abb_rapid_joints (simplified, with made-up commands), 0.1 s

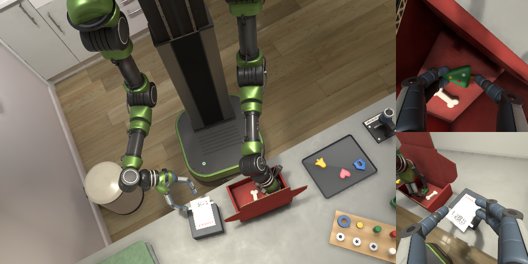R joints 20 -2 101 65 -106 26, 527 -181 994, 65 50 -57, 61 -79 0, 49, tips 0 -34 145, 12 32 146, -12 32 146. L joints -19 10 77 -35 -64 -118, 560 120 840, 0 0 -100, 83 56 0, 45, tips 0 31 145, 12 -31 147, -12 -31 146. Torso joints 742. Base. Camera 905 1 2394, -41 -5 -91, 28 94 -17
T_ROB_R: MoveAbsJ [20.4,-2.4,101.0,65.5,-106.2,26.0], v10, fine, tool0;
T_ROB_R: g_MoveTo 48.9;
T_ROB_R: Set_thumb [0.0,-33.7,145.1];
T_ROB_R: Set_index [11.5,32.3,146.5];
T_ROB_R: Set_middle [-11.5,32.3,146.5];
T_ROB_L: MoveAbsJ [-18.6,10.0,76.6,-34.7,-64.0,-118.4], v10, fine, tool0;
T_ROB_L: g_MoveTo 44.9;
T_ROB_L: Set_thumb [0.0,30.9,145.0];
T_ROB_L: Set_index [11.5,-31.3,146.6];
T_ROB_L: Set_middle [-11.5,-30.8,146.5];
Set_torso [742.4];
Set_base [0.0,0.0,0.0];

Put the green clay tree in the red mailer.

T_ROB_R: g_MoveTo 45.8;
T_ROB_R: Set_thumb [0.0,-30.3,144.6];
T_ROB_R: Set_index [11.5,29.9,146.0];
T_ROB_R: Set_middle [-11.5,29.9,146.0];
T_ROB_L: MoveAbsJ [-18.6,9.9,76.6,-34.9,-63.9,-118.3], v10, fine, tool0;
T_ROB_L: g_MoveTo 55.5;
T_ROB_L: Set_thumb [0.0,37.6,145.0];
T_ROB_L: Set_index [11.5,-36.3,146.6];
T_ROB_L: Set_middle [-11.5,-36.3,146.5];
Set_base [0.0,0.1,0.0];
